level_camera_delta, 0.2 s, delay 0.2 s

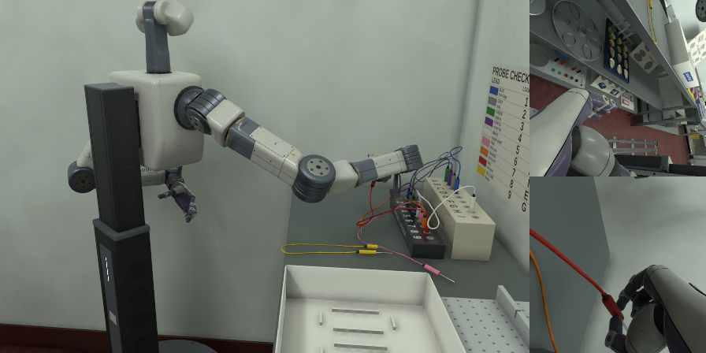R 365 475 1433, 27 59 76, -93 -5 38, 2, tips 18 34 107, 19 57 108, 7 45 62, -10 42 56, -22 42 51. L -299 576 1449, -24 4 -97, -87 -46 20, 96, tips 15 12 123, 21 -106 124, 4 -106 125, -13 -107 122, -28 -104 102. Base. Camera 591, 0 31 95, 100 -1 0

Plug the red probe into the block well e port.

R524436475546536500498t503521487i504482486r500501500l500500500 L500500500 B500500500
